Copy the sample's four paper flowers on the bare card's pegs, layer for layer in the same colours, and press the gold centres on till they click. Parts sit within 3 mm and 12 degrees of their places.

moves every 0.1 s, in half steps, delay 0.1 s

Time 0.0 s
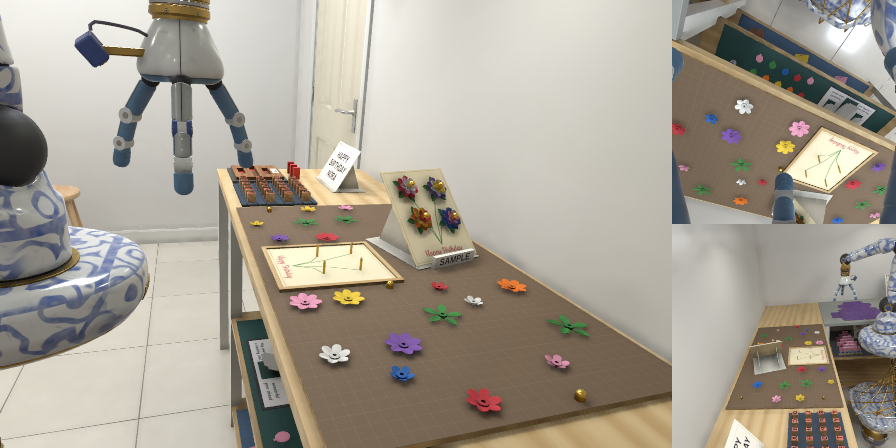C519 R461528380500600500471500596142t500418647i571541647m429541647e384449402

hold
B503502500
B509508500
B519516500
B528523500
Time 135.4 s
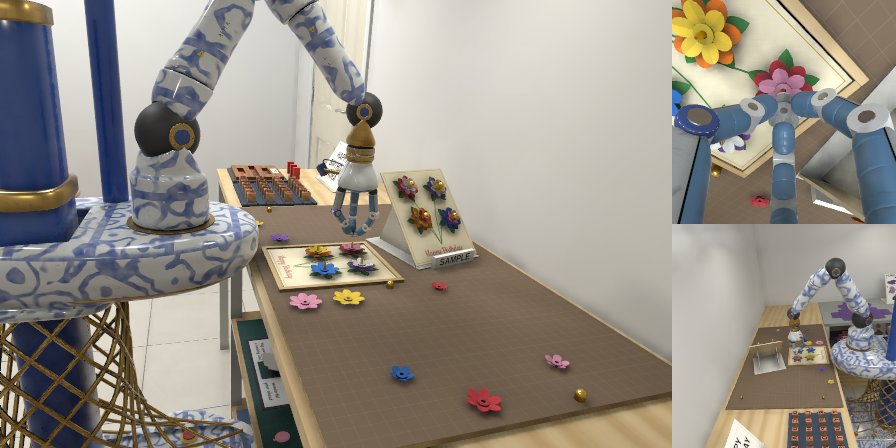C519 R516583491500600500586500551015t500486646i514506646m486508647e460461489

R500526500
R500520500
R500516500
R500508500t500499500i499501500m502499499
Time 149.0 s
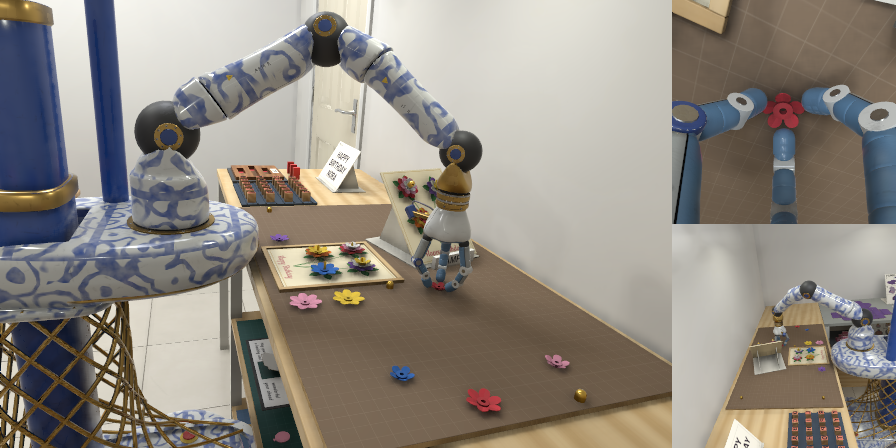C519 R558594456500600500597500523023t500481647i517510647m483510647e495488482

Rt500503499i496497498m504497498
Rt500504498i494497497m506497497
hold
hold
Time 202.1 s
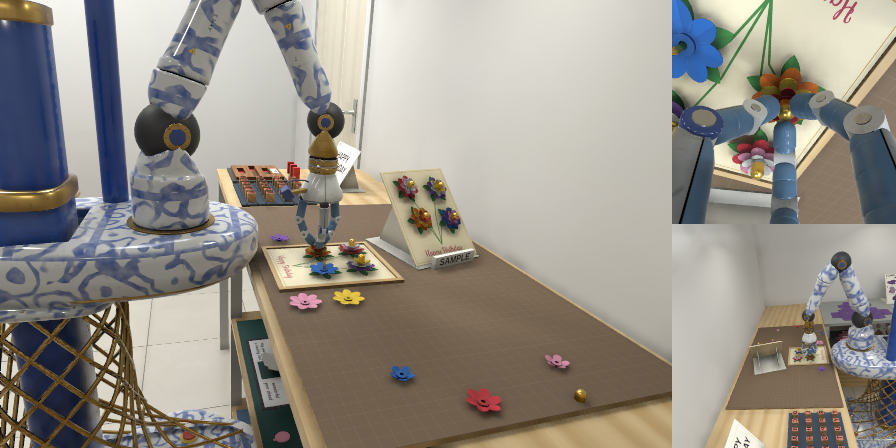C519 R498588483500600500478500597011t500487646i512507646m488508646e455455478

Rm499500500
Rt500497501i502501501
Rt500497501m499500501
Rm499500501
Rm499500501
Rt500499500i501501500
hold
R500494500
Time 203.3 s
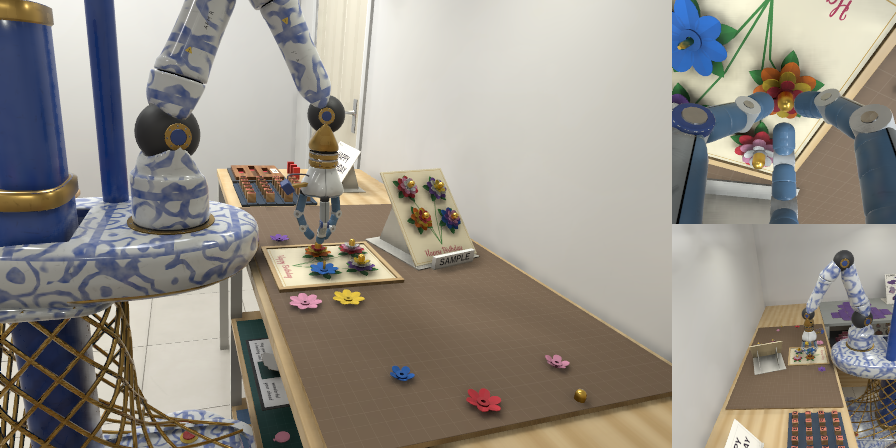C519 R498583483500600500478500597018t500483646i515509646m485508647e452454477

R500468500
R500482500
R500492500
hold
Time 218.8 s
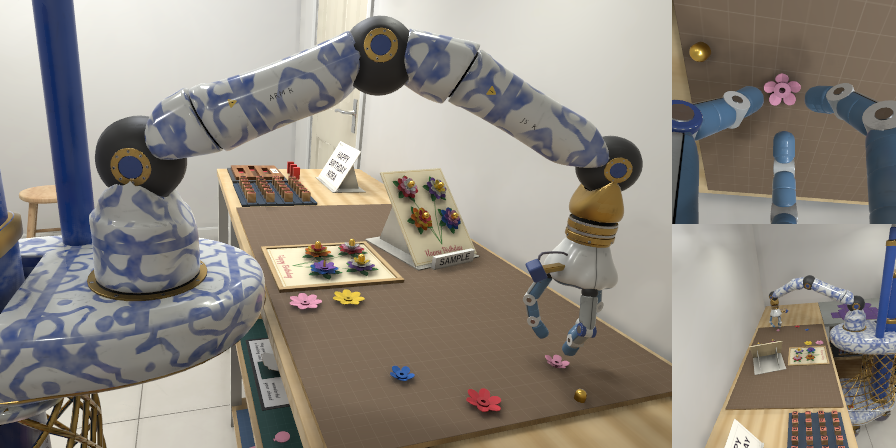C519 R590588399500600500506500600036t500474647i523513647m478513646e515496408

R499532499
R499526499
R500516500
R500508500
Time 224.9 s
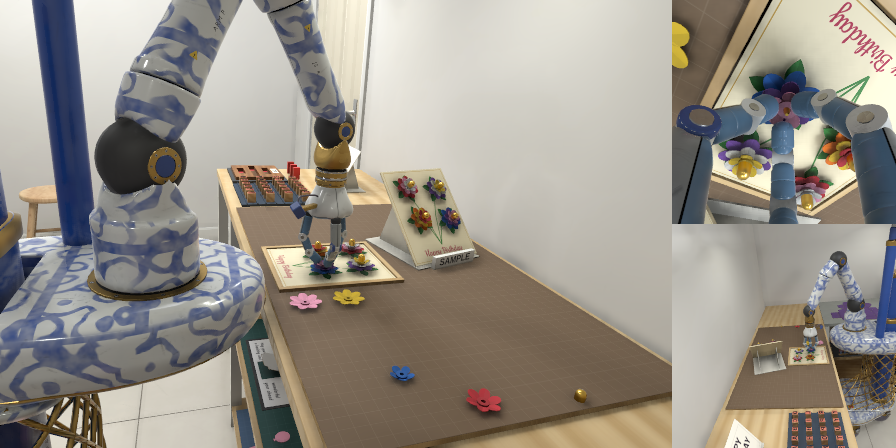C519 R501589462500600500462500592016t500485646i515507646m485507646e465459433

Ri507505501m493505500
hold
hold
hold
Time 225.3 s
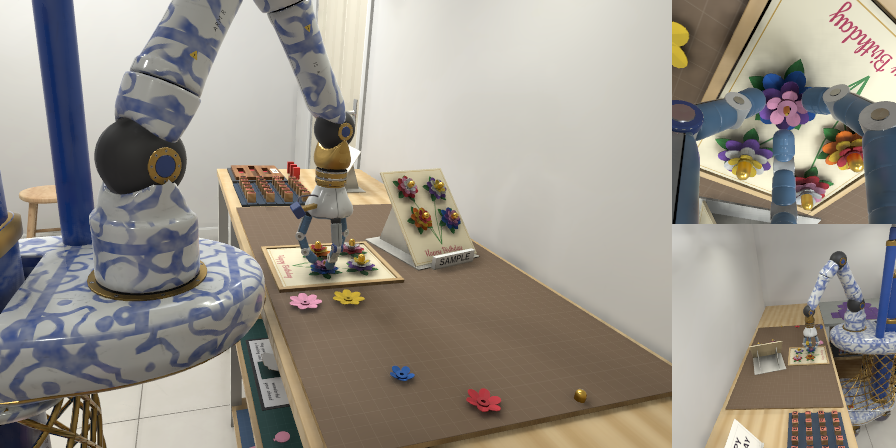C519 R501589462500600500462500592033t500476646i521512647m479512646e465459433

hold
R500490500
R501480499t500502500i497499500m502499500
R508470491500502500500t500501500i497499499
R519464482500504500500t500502499i495497498m504498498
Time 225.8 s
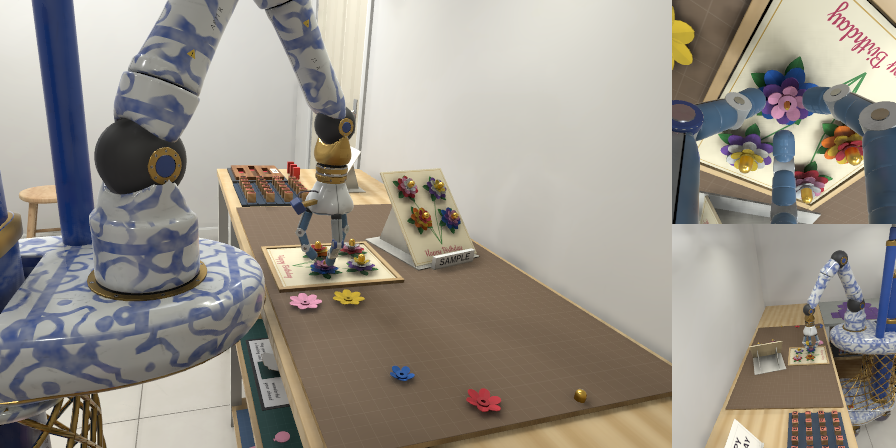C519 R502586462500600500462500592031t500477646i520512647m479512646e463458432

R537466466500508500500t500503500i498499500m503499500
R553474451500512500500t500502500i497498499m503498499
R567484439500516500500t500499501i500500501m499500501
R573492432500518500500t500501500i499499500m501499500
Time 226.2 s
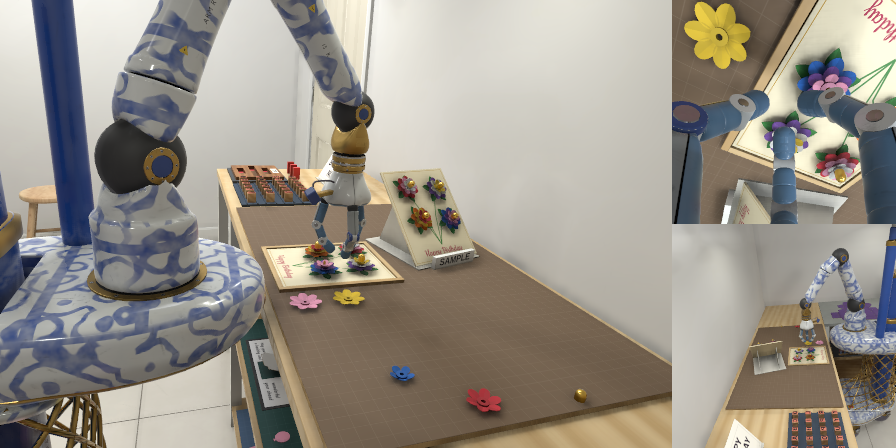C519 R511580453500600500469500595024t500479646i517510646m483510646e463456426

R576498429500520500500t500502499i497498499m503499499
R576502429499522499500t500501500i499500500m501500500
R578504430499526499500t500502499i497499499m503499499
R576504429499528499500t500499500i501500500m500500501
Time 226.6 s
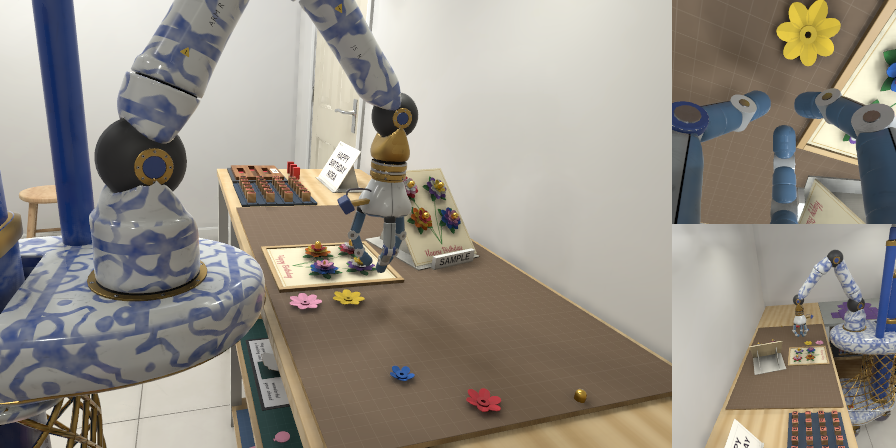C519 R529579436500600500486500599021t500480646i515509646m484510645e473459423

R576506429500530500500t500499501i503501501m498501501e548524498
R576506429500532500500
R578506430499532499500t500500501
R576506429499534499500
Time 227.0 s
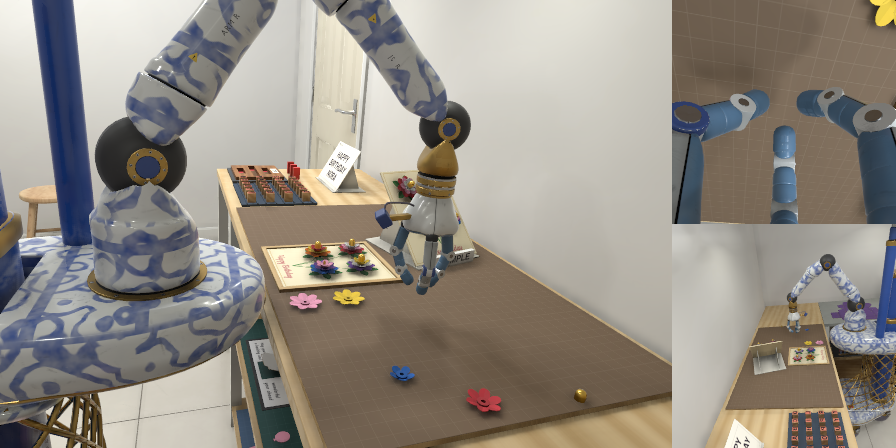C519 R546581421499600500510500600025t500479647i517510646m483510646e485465421

R576506429499532499500
R576506429499530499500
R576506429500528497500
R576506429500528497500
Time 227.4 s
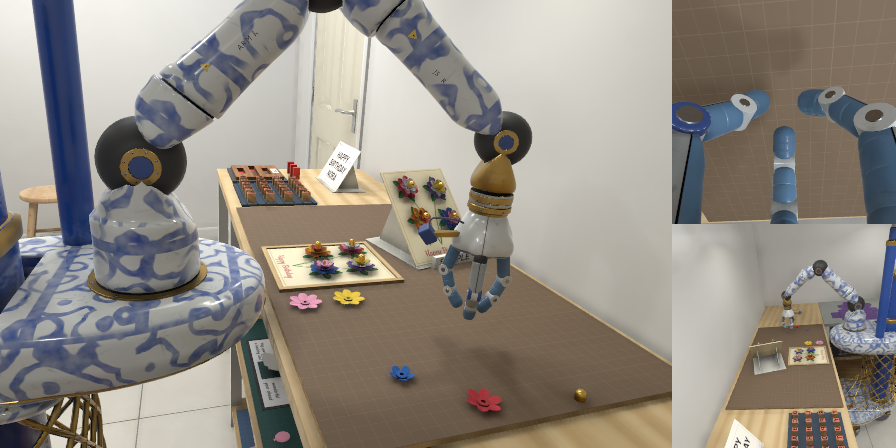C519 R563582406499600500532500595025t500480647i518510646m482511646e497473417

R576506429499524499500
R578506430500522500500
R572504433501518499500e550560470
R564504439500514497500e541556470
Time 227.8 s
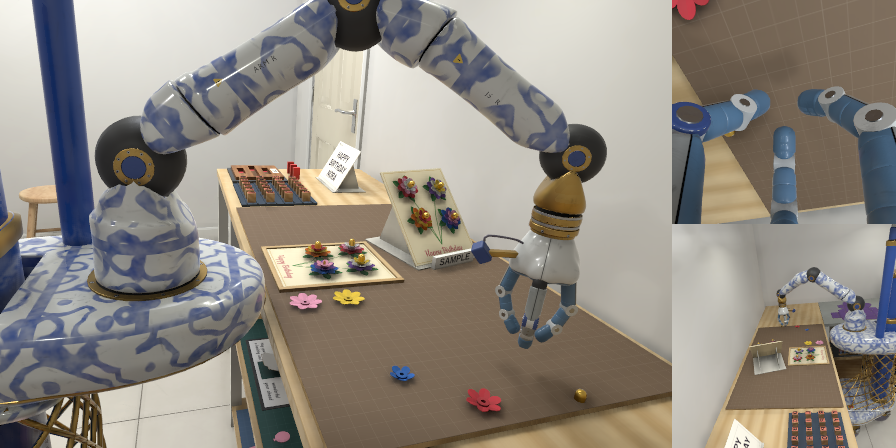C519 R579583391499600500547500588025t500480647i518510646m482511646e508486410

R552504452500512497500
R541504461500510497500
R530502473499506499500
R521500484
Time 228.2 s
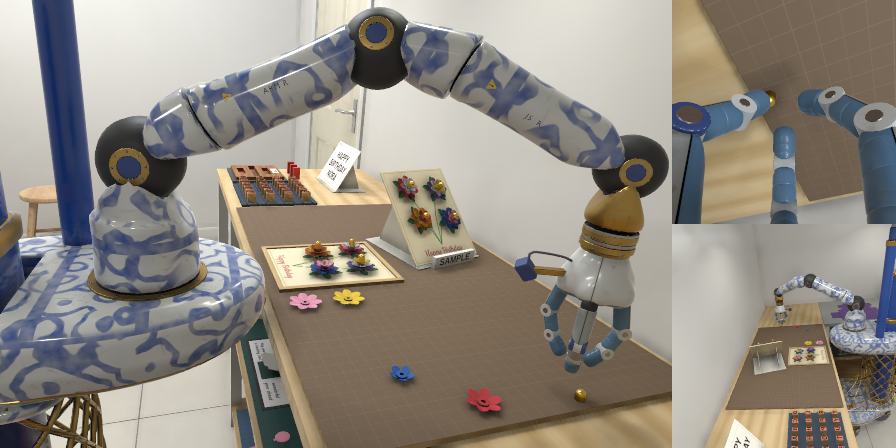C519 R588584382499600500553500585025t500480647i518510646m482511646e514496404

R509500490
hold
hold
hold
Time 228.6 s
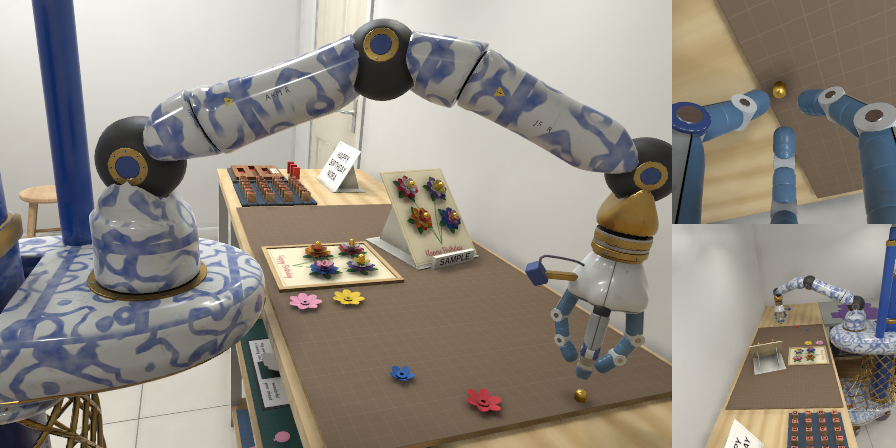C519 R589584381500600500554500584025t500480647i518510646m482511646e515497403

hold
R501504499
R503512497500502500500
R504522496
R504530496
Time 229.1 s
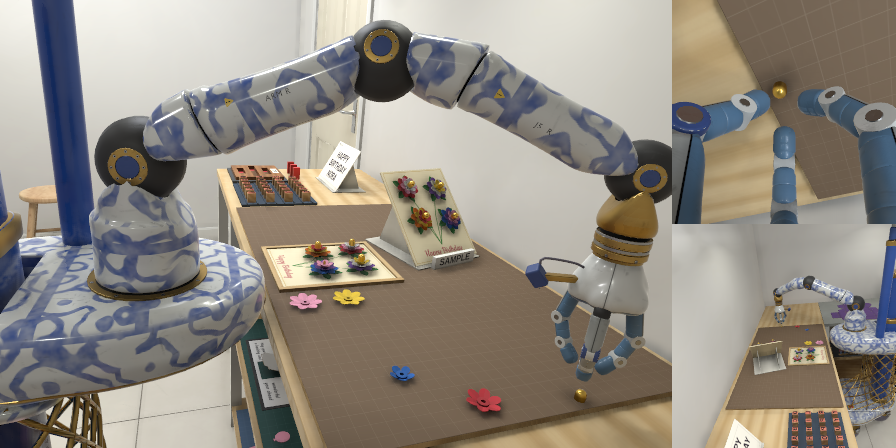C519 R590586380500600500554500584025t500480647i518510646m482511646e516499402

R501534496
R500534497
R499526499
R500516500
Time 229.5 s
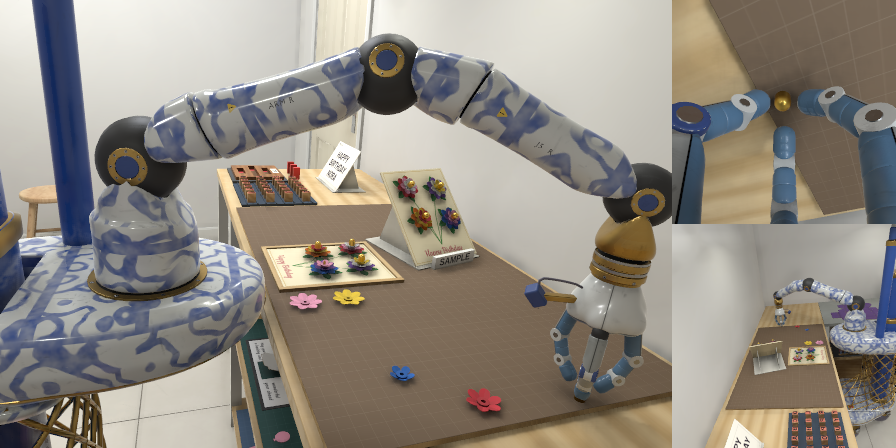C519 R590593380499600500554500584025t500480647i518510646m482511646e517502401

R500506500
R500502500
hold
Rt500503500i498499500m502499500
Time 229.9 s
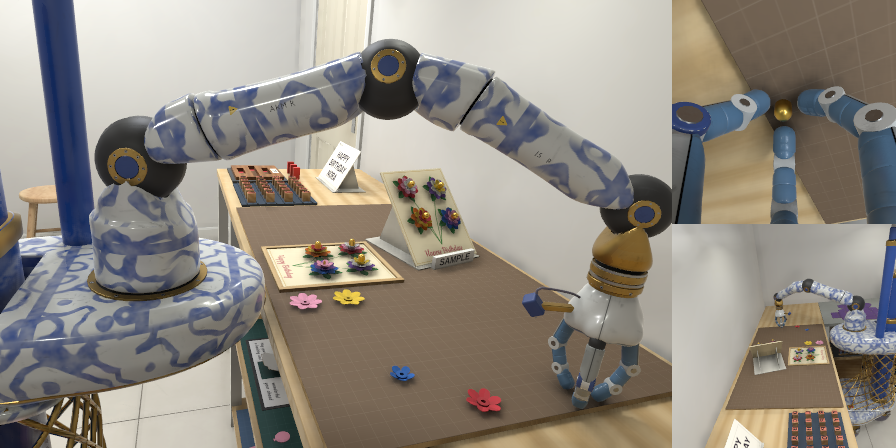C519 R590594380500600500554500584025t500480647i518510646m482511646e518503401

Rt500505500i496498500m504498500
Rt500505500i496498500m504497500
Rt500505500i496498500m504497500
Rt500505500i496498500m504497500
Rt500505500i496498500m504498500
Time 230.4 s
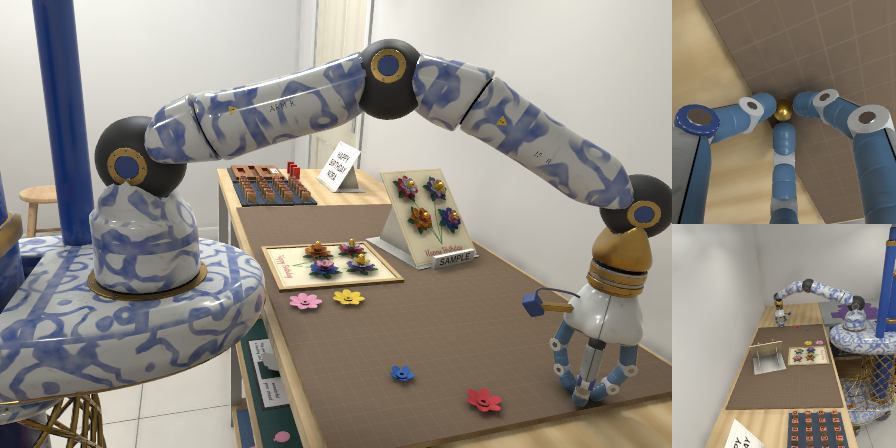C519 R590594380500600500554500584014t500486647i513508647m487508647e518503401

Rt500505500i496497500m504498500
Rt500503498i496498498m504498498
Rt500508495i489494493m511493493
Rt500513492i482490488m517490488
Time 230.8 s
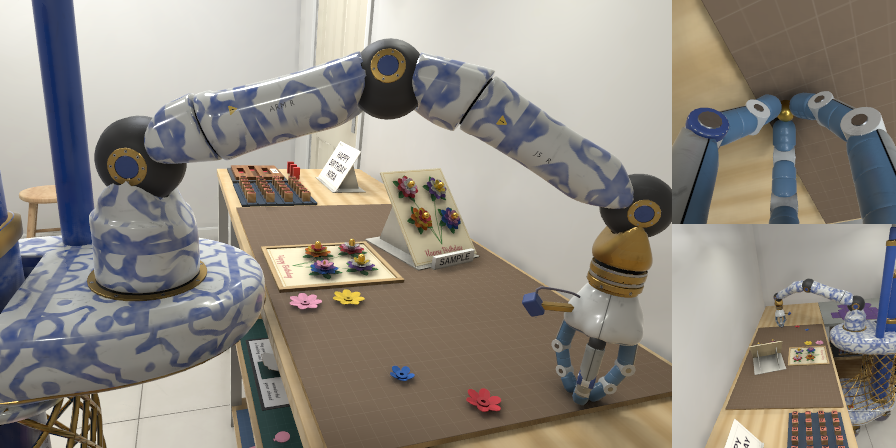C519 R590594380500600500554500584009t500489647i512507647m489507647e518503401

Rt500515492i482489488m518489488
Rt500514492i482490488m518490488
hold
hold
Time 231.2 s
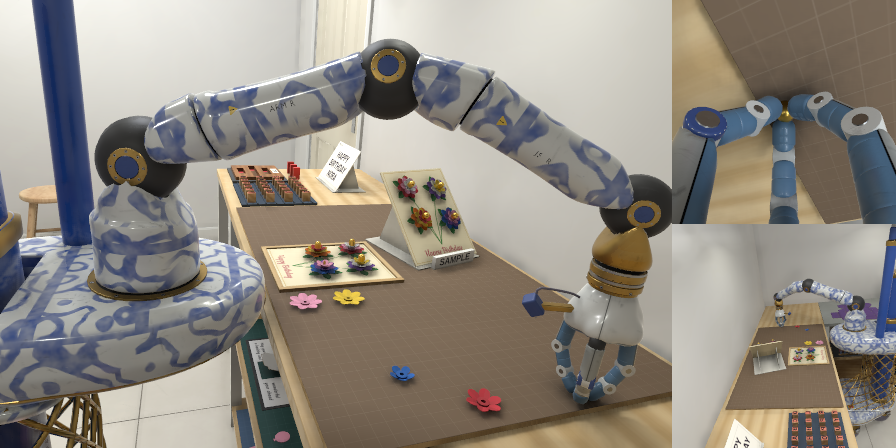C519 R590594380500600500554500584007t500490646i511506646m490506646e518503401

R500490500
R499478501
R496462504
R489452509
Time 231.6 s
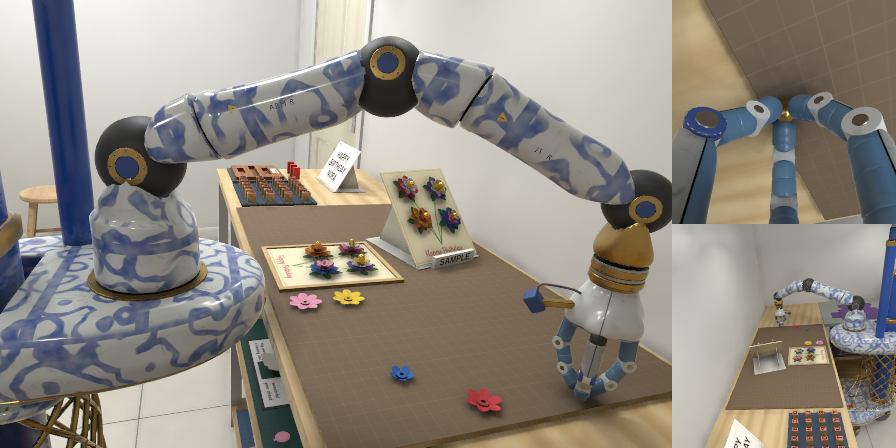C519 R590591380500600500554500584007t500490646i511506646m490506646e517500402

R473444524
R455444543
R437452559
R427466568e443426553
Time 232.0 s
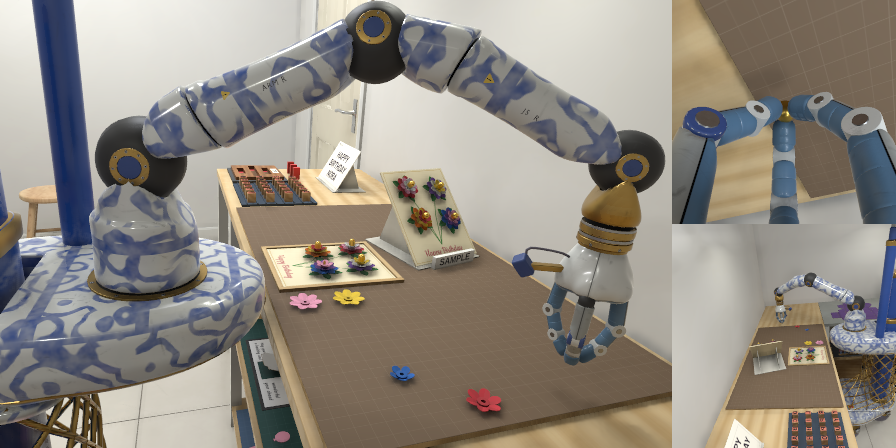C519 R583580387500600500554500584007t500490646i511506646m490506646e508485408

R422478573e440434554
R420488576501502501500
R420494576
R420498576
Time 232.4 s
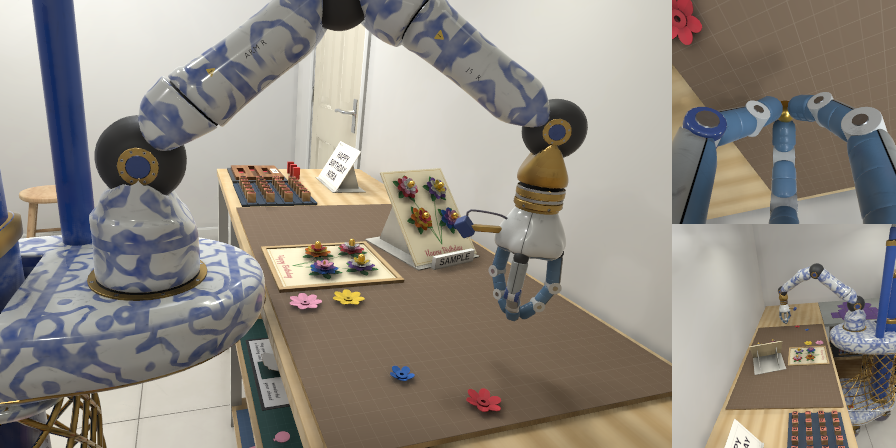C519 R566576402501600500555499583007t500490646i511506646m490506646e495472418

R420500576499502501500
R420500576
R420500576
R421500574
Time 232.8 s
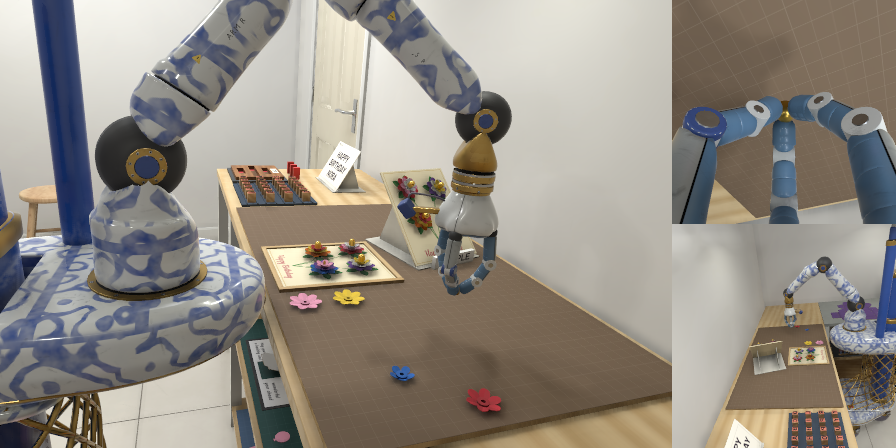C519 R549576418501600500556500583007t500490646i511506646m490506646e482464424

R421500574500502503500
R420498576e444480519
R421498574e444482517
R420500573e450482511
